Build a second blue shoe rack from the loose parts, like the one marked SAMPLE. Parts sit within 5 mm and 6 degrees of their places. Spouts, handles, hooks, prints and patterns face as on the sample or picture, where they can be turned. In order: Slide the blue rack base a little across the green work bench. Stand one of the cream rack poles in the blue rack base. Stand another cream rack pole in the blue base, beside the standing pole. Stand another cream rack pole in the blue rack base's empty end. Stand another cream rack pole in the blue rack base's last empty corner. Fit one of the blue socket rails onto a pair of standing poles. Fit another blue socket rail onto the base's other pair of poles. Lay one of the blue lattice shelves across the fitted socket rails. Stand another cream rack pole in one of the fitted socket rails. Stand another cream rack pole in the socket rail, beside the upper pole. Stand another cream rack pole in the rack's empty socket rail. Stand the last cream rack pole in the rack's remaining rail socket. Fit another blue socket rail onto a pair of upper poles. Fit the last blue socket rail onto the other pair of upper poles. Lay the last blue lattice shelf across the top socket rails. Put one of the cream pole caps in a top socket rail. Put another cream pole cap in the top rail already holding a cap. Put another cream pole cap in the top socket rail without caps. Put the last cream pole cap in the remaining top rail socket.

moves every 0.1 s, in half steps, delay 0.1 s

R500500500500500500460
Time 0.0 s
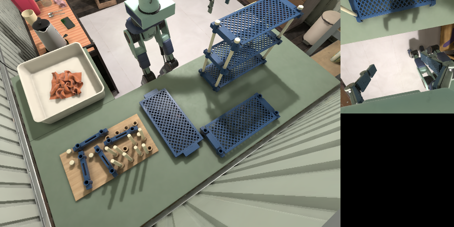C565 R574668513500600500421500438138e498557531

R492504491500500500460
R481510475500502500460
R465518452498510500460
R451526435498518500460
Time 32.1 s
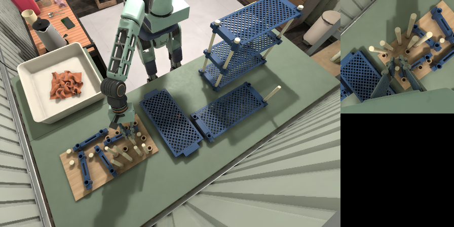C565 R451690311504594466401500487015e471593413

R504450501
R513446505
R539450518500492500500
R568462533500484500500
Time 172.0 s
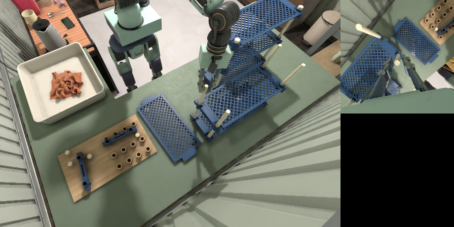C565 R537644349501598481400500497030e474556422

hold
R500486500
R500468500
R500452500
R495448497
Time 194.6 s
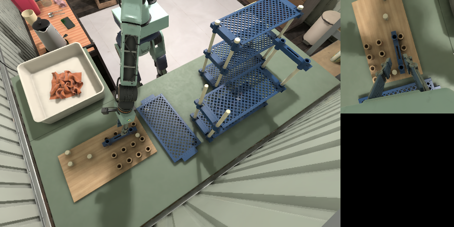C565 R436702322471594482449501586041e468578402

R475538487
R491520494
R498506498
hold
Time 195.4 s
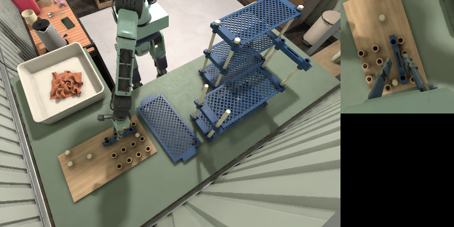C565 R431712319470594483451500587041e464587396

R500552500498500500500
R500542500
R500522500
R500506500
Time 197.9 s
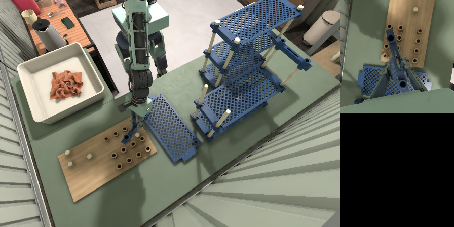C565 R461684322482593470415500553022e469566411

R578428504500462500500
R577430506500464500500
R579428506500462500500
R577430506502462500500
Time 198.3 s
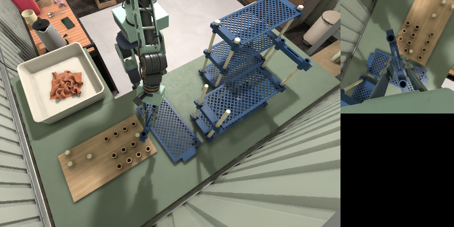C565 R479669323491594466403500526022e468557419

R579428506502462500500
R579428506500462498500
R579430506500462498500
R577430506500462500500
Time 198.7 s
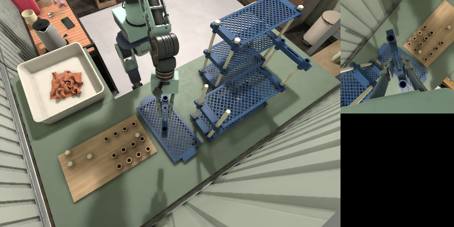C565 R496653325501594465400500497022e466553424

R579430506500462500500
R579430506500464500500
R579428506500462500500
R581432505500462498500
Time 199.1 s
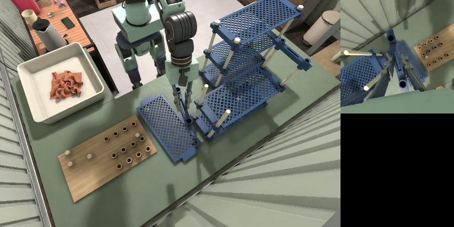C565 R514637326510594467405499468022e467552426

R579438506500468498500
R573450505500476500500
R556472504500484500500
R533498503
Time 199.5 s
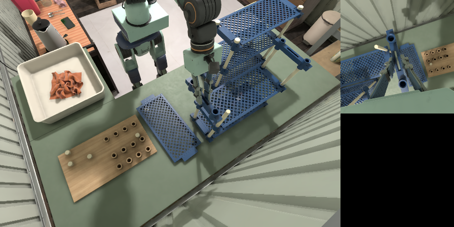C565 R530624328518594470415499448022e470555423

R512506499
hold
hold
hold
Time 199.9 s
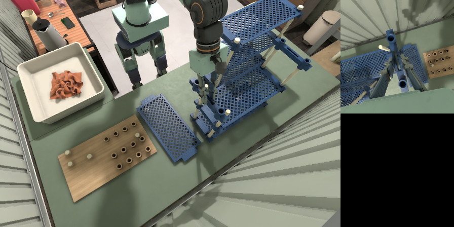C565 R533625328518594470415500447022e472556422

R514500509
R533502520
R549506528500500500500
R556508533
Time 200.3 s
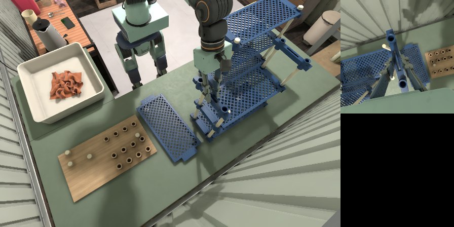C565 R538625331518594470415500447022e474556423

R542514526e511502502
R521520514e501502496
R507516505502498498500e500502498
R502508502
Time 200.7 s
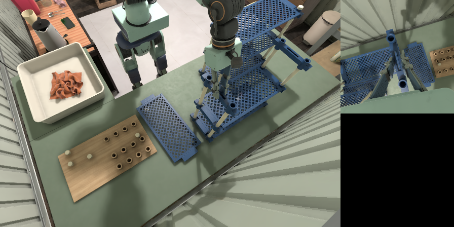C565 R546629335518594471415500447022e477556423

R500504500
R498504500
R498508500
R500512500
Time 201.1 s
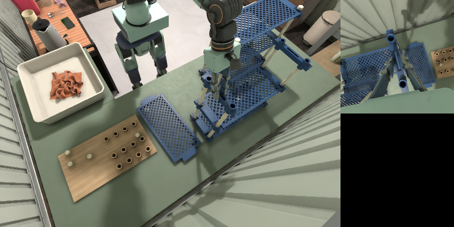C565 R546630335519594471416501446022e477556423

R500520500
R500526500
R500530502502500502500
R501532504
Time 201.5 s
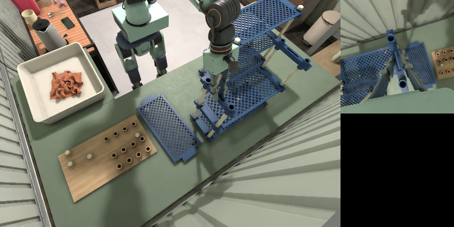C565 R546634335519594471416501446022e477557423

R501534504
R499532504505502503500
R500526502
R500528502
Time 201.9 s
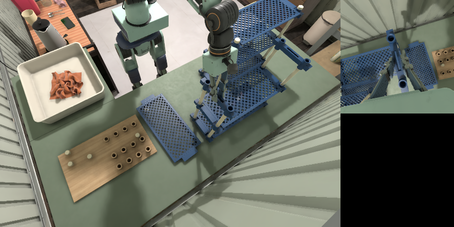C565 R546636336519594470415500447022e477557423

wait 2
R500516502504500501500
R500506502502500502514
R500504502
R500504500502500500500
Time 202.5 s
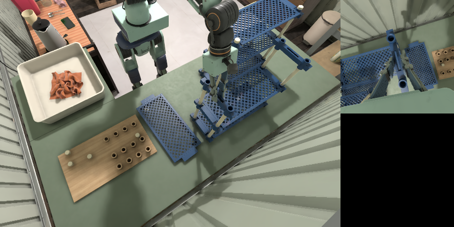C565 R546636336519594470415500447022e477557423

hold
hold
hold
hold
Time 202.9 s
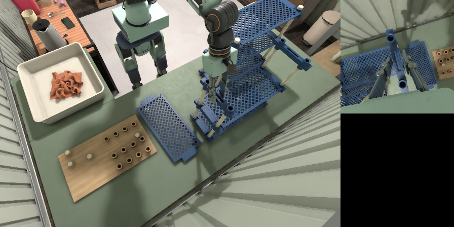C565 R546636336519594471415501447036e477557423

R500486500
R500470502
R500450502
R500438500
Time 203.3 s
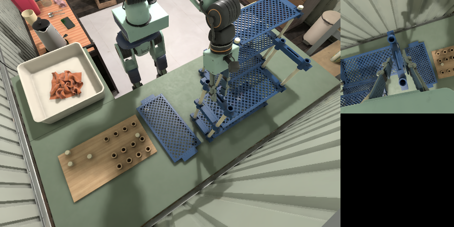C565 R546632336519594471415501447036e477556424

R500444500
R500460500
R502478500
R502492500
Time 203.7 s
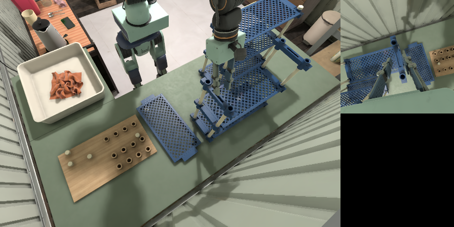C565 R546621336519594471415501447036e477555425

R500500500
hold
B500499500
B500495500
B500487500
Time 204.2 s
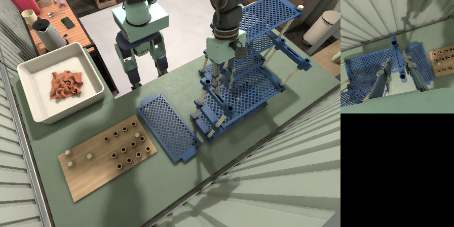C565 R546621336519594471415501447036e477555425

B500479500
R496500499500500500500 B500475500
B500476500
R502500500 B500481500
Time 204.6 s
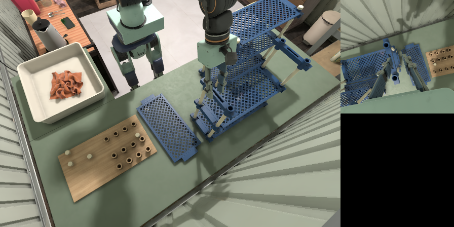C565 R538621331519594471415501447036e470555421

B500490500
hold
hold
hold
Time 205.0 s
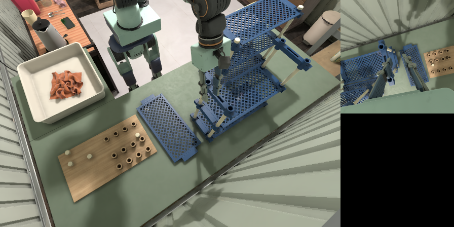C565 R535621329519594471415501447036e466555417

hold
hold
hold
R491508506500500500504
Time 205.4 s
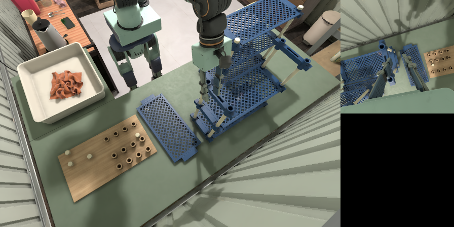C565 R535621329519594471415501447036e466555418

R480518512500502498500
R467528519496508493500
R460536523495516487500
R458538525494522483500
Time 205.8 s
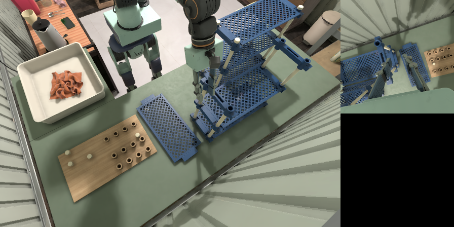C565 R530626332521592468413503451040e462551422

R460538525492526481500
R461542527491528477500
R461542529493528477500
R463544528493526477500
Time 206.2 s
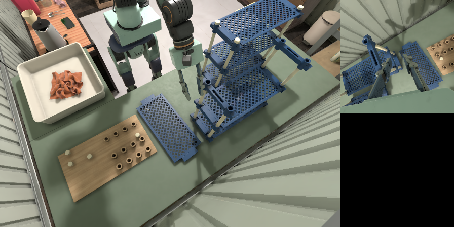C565 R521634337528586458407515468040e455543433

R467546527491526477500
R467548527493528477500
R473548528493526477500
R475550528493526477500
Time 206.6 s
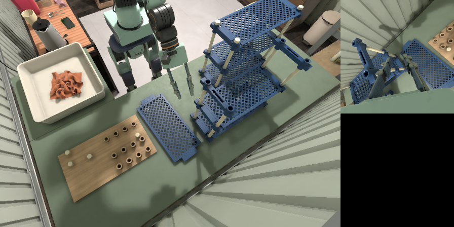C565 R513644343533578447406531486040e452540441

R478550529493526477500
R480550529493526477500
R481550526493528479500
R483550526493530479500
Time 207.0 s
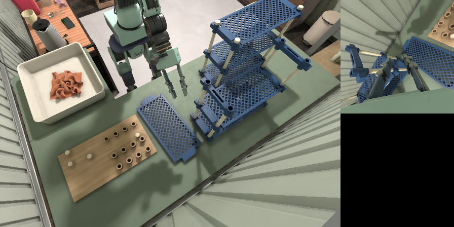C565 R509656350535568436412547502040e457540444

R485550526492528479500
R487550525492528479500
R491550524493528479500
R497550525493528479500
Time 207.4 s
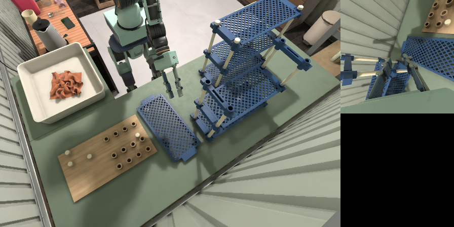C565 R505667356530559425423562517040e466544439

R497550525493530479500
R499548525494530481500
R501548524494530481500
R503548524493530479500
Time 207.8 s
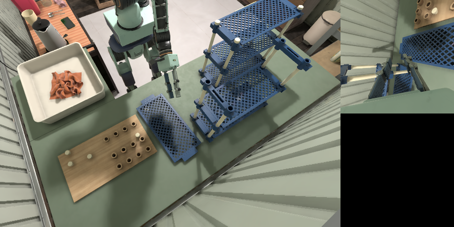C565 R505678361521551416439574530040e480553430

R505550525492530479500
R507548523492528481500
R509548523494528481500
R509550525493530479500
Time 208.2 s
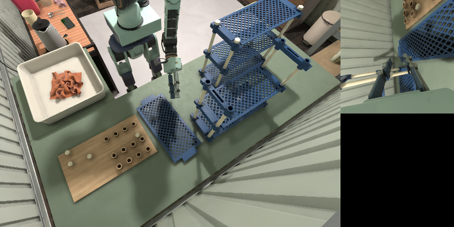C565 R506689367508544410460584537040e495568424

R511550524492528479500
R513550524492528479500
R511550522493530479500
R511552522493528479500
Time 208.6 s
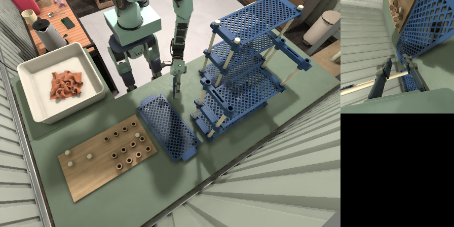C565 R508700372495538408482591538040e507584422

R512554520492526481500
R512556516492526481500
R509558512494522483500
R505548503498514488500
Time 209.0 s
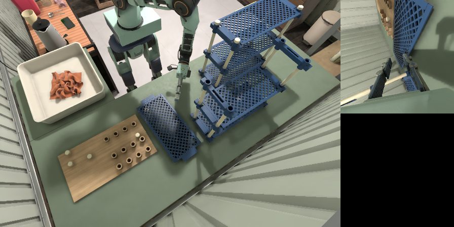C565 R511712376481534408504594534040e514600422

R501536496499506494500
R499520496
hold
hold
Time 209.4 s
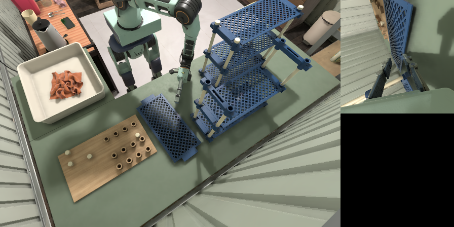C565 R511718376478533408509594532040e516609422

hold
R497516495
R492530489
R491530486
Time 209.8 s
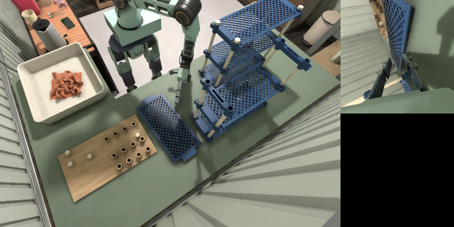C565 R510721375478534409509594533040e516610421

R491522488
R492512489
R493506487
R493506487
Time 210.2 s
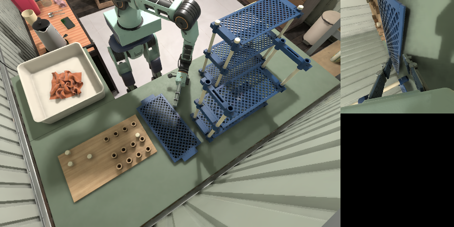C565 R509725372478534408509594533040e516615420

R493506487
R493504487
R492502489
R494498493492500502500
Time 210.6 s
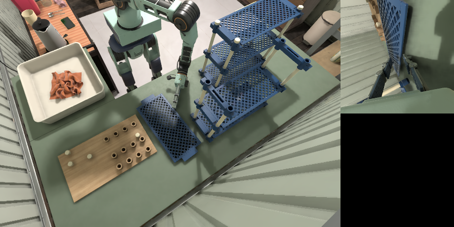C565 R507726369478534408509594533040e515616419

R498494498483500506500
R500492502479500507500
R498492500480500504500
R495490497488500502500
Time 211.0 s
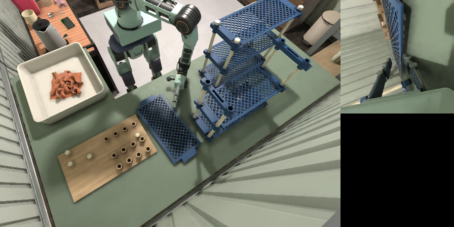C565 R506724369477522405506598521040e518621421

R488490492
R481492486
R475496481
R475500479
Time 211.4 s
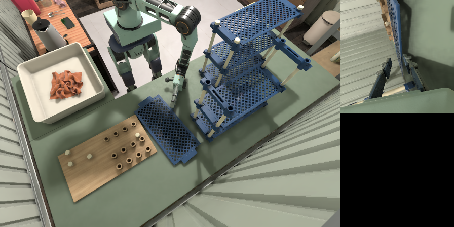C565 R503722367477518405505598518040e518623422

R475502479
R474502481
R476504483
R485504489
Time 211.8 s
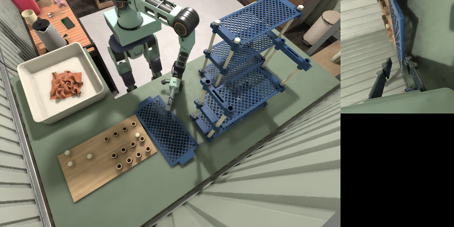C565 R498723362477518404505598518040e516623419

hold
hold
hold
R500498500495498495500
R500496502488498492460
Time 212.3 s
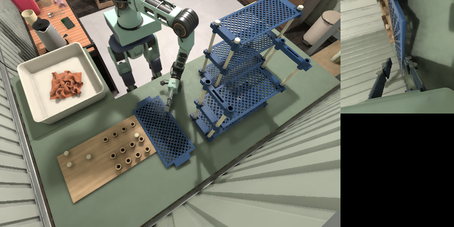C565 R497723361477518405505598518040e515623418

hold
R500498500
hold
hold
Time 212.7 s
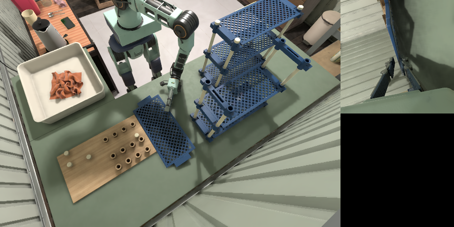C565 R497723362478514403508599513013e516625419

hold
hold
hold
hold
hold
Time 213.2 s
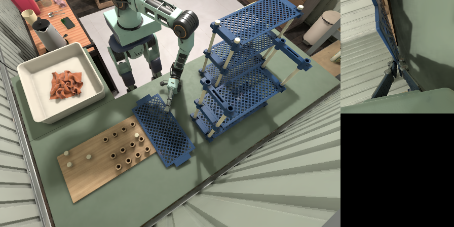C565 R496723362478514403508599513005e516625418

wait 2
R505488503
R509470506
R512444508
R512426508
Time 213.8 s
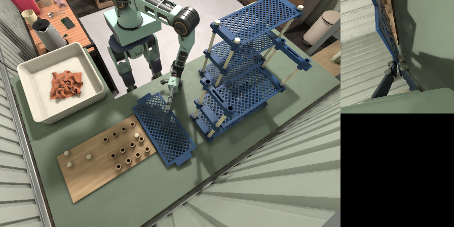C565 R498720362478515404508599513005e516622419

R509410504498502500500
R504400501
R500394500
R498392498
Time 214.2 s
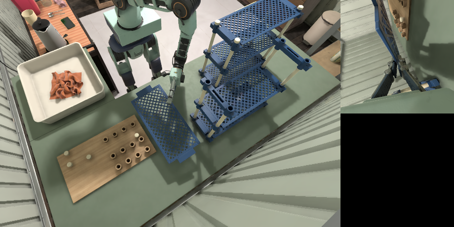C565 R500698363478516404509599514005e514603421

R497394496
R497394496
R497394496
R497392496e443408528
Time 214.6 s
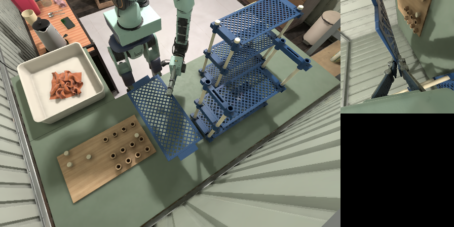C565 R499674363478515404508599514005e505579425

R496394499e436412534
R495396497
R502396498
R506394499
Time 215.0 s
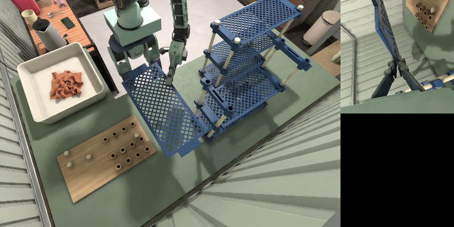C565 R498651362478515404508599514005e491558434

R514396499498496500500
R521402502496490501500
R525422503494478499500
R531440502494468499500
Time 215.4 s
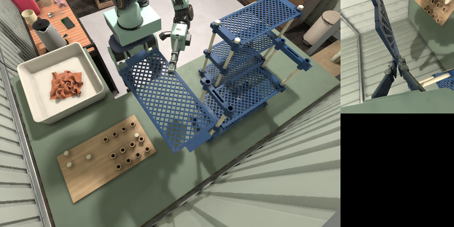C565 R502629363483515402508599513005e474544446

R533454503494464499500
R538460504494464499500
R544466505496464499500
R546472507496466499500
